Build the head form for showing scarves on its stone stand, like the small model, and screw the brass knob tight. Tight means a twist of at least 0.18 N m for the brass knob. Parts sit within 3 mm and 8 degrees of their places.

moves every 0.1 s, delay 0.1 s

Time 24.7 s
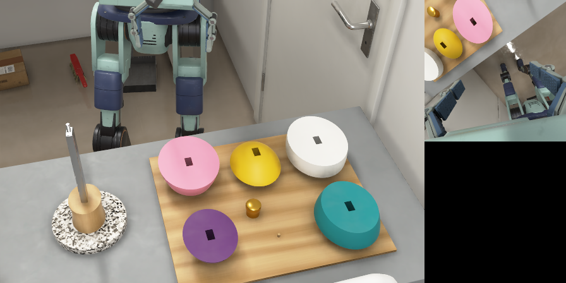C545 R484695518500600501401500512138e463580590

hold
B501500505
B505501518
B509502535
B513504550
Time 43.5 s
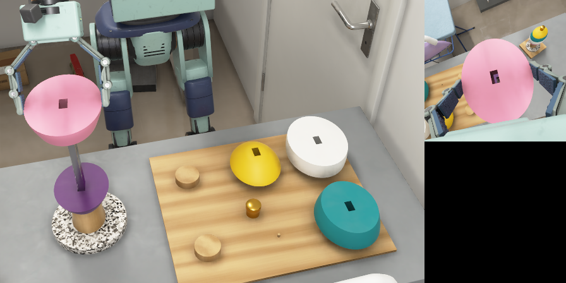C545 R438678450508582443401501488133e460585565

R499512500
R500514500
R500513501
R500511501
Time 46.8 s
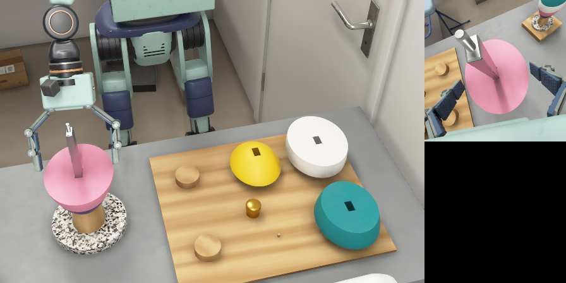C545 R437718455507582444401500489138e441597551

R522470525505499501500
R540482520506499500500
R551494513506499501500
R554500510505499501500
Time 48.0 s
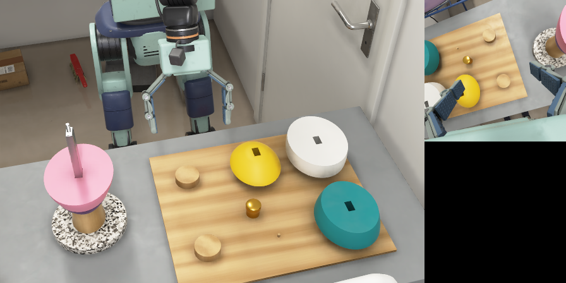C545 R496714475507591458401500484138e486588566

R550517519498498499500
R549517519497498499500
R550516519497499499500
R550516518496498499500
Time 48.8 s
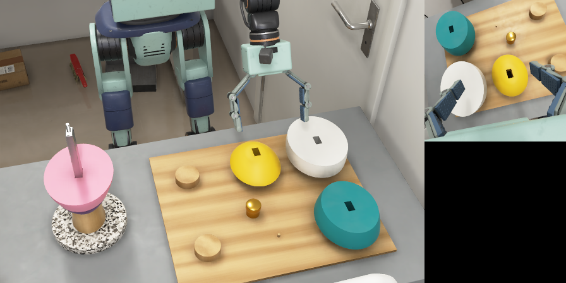C545 R539729491510586450402500480138e515598576

R547516518496498499500
R546515518497498499500
R536512514498499499500
R524508509
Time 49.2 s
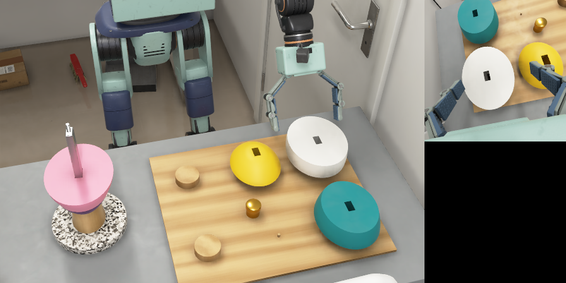C545 R560736499512583446402500478138e531608587

R512504505499499500500
R504501502
hold
hold
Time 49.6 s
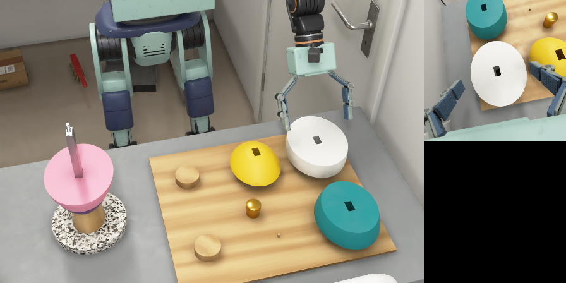C545 R564738501513582445403500477138e536613593

hold
hold
R499508498500501500500
R499516495
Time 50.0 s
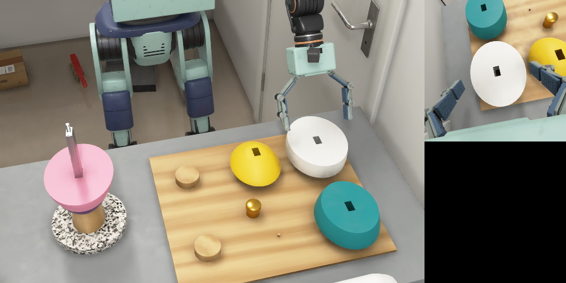C545 R564738500513582445403500477138e536613593

R500517491500501500500
R501512488
R502508489
R502505490
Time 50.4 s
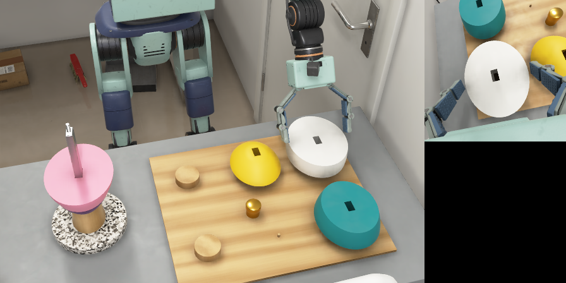C545 R564745496512582444402499479138e538618588

R501502494
hold
hold
R500500500500500500460
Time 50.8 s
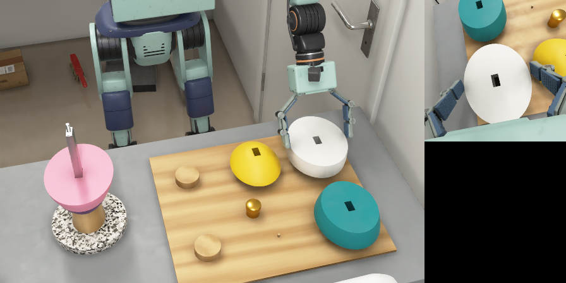C545 R564745494512582444402500479138e538619585

R500500500500500500460
R500500500500500500460
R500500500500500500490
R500500500500500500490
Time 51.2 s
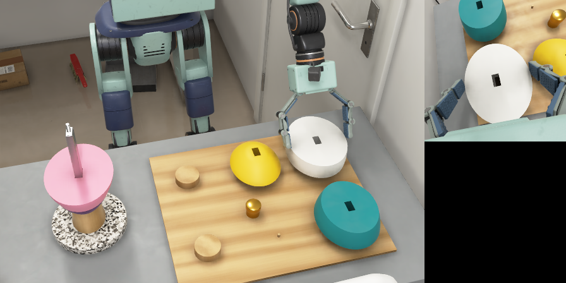C545 R565745494512582444402500479135e538619585

R500500500500500500490
hold
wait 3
R500488499
R499474499
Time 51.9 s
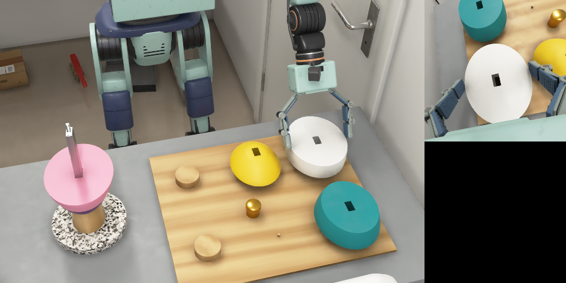C545 R564745494512582445402499479134e538619585

R495459498
R488453496
R477455492500501500500
R466461487
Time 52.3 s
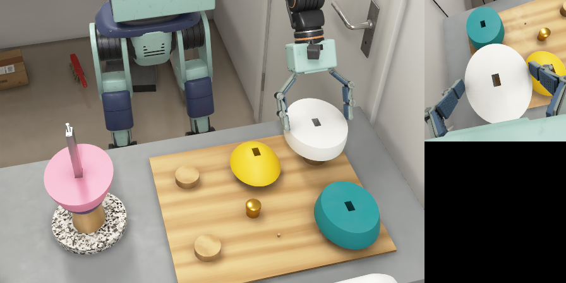C545 R561728493512582445402500478134e533610591

R459467484500501500500
R457471483500502500500
R457472483
R456472484e470480494
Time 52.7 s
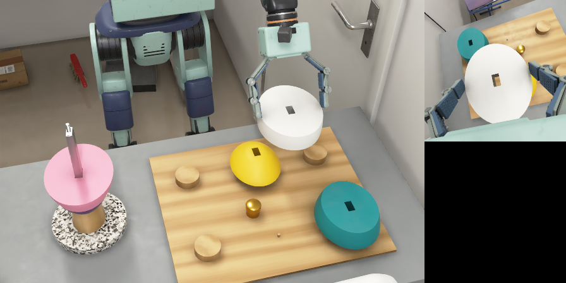C545 R543714487511583445402500480134e519597588

R456472484500501500500e471482496
R457472484e470484497
R457472484500502501500e470486498
R456471484e471487498
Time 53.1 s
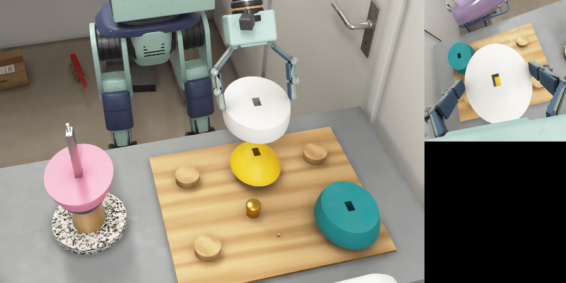C545 R524702480511583445402500481134e505588585

R456471483e473488499
R457472484499501500500
R456472484
R457472484500502500500
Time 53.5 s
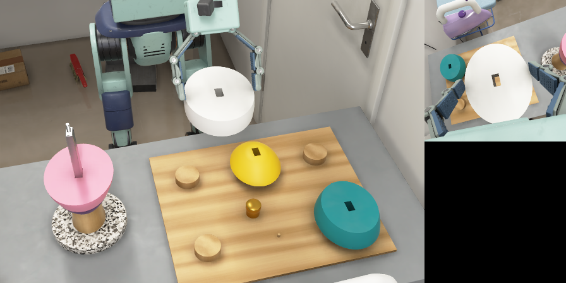C545 R505689473510582444402500483134e492583585

R455473483
R454475483
R453479483
R453484483500501500500
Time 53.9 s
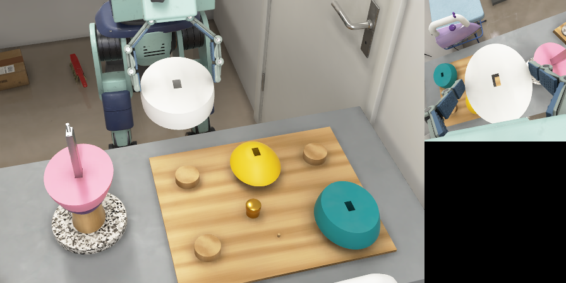C545 R485678466510583445401501484134e482581583

R451488482500502501500
R451492482e496505482
R450496482499501500500e496507478
R450499482499501500500
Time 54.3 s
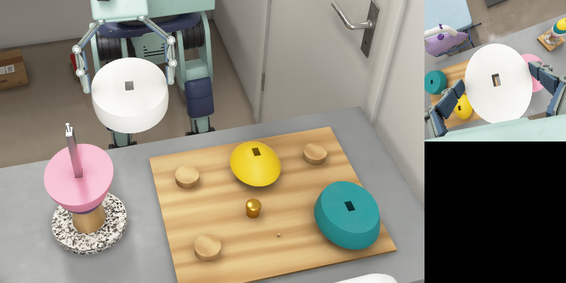C545 R464674458509583445401500485134e478582577

R450502482
R454503484
R463503487
R476502492
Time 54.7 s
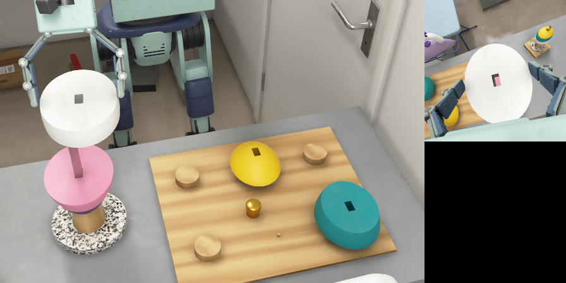C545 R443675451509583444401501486134e474586565

R488500496500502501500
hold
hold
R500499501
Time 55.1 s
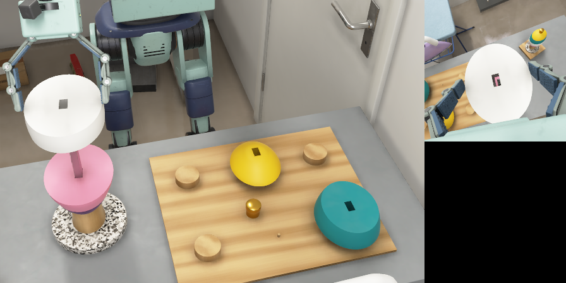C545 R438675449507583444401500487134e472588561

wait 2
R500499501
hold
R499499501
hold
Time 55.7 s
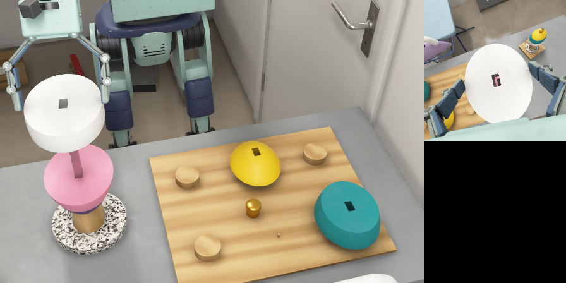C545 R438675449507583444401500487134e472588561

hold
hold
R500505500
R499512500499500500500
R499514500
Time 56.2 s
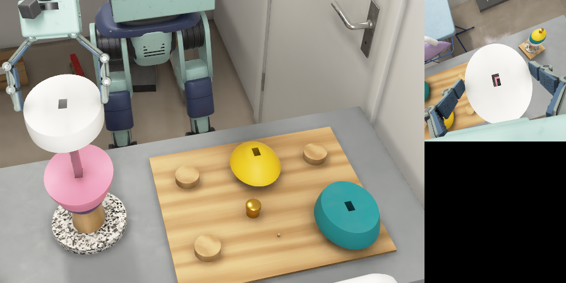C545 R438676449507583444401500487134e472588561

R499512500
R500510501
R500510501
R500512500
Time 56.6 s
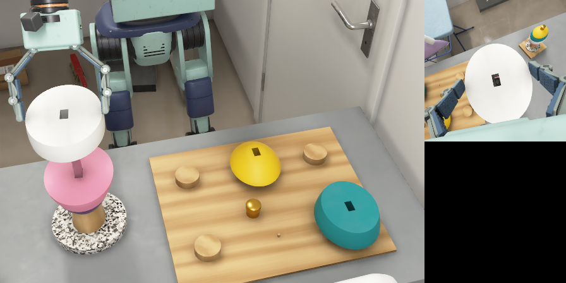C545 R437682449507582443401500487134e471589559

R500517500
R500526500e499507488
R500534500e498509484
R500538500500500500500e495511483
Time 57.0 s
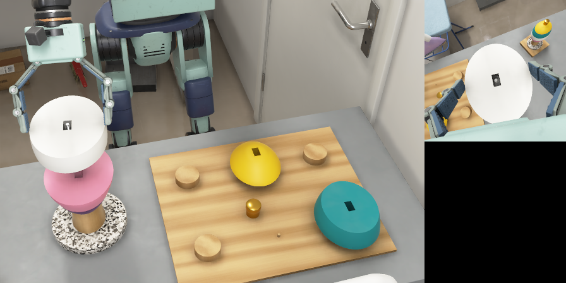C545 R438690449507582444401500487134e471591556

R500537500e493512483
R500531500
R500524500
R500516499
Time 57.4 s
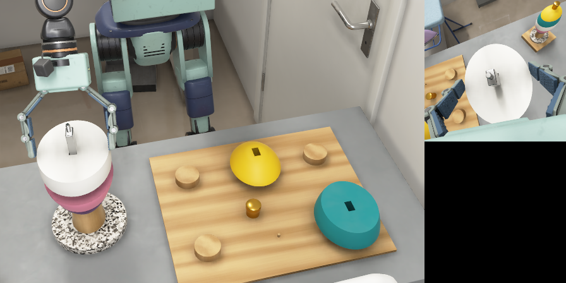C545 R438706449507582443401500488134e468595549

R500511499
R500504500
hold
hold
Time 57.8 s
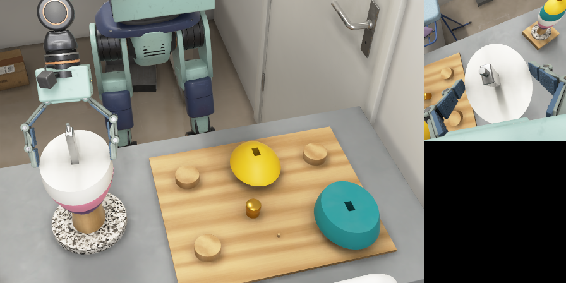C545 R438711449507582444401500488134e467597546

R500501499500500500510
hold
hold
hold
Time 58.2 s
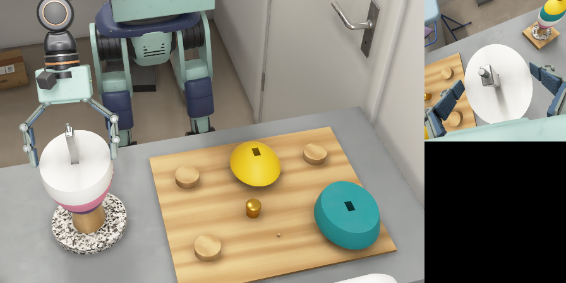C545 R438712449507582444401500488138e467597546

hold
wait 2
R499490507
R498478515
R499467524
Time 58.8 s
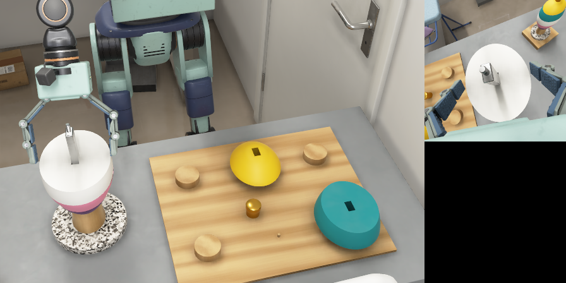C545 R437709451507582444401500488138e467596548

R503463527
R520469525500499500500
R538481519
R549492512501499500500
